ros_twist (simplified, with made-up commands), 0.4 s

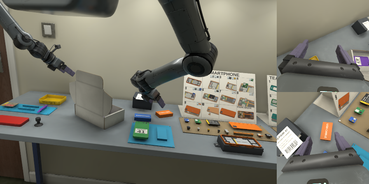R 515 -135 87, 65 -26 -72, -37 -93 1, 76. L 403 416 190, 74 -20 -64, -26 -97 0, 94. Base. Camera -421 -462 458, 86 41 -31, 45 -89 7

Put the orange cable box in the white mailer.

right_twist: {linear: {x: 0.045, y: -0.034, z: -0.022}, angular: {x: 0.01, y: -0.03, z: -0.64}}
right_gripper: {position: 0.076}
left_twist: {linear: {x: 0.000, y: 0.000, z: 0.000}, angular: {x: 0.00, y: 0.00, z: 0.00}}
left_gripper: {position: 0.094}
cmd_vel: {linear: {x: 0.000, y: 0.000}, angular: {z: 0.000}}
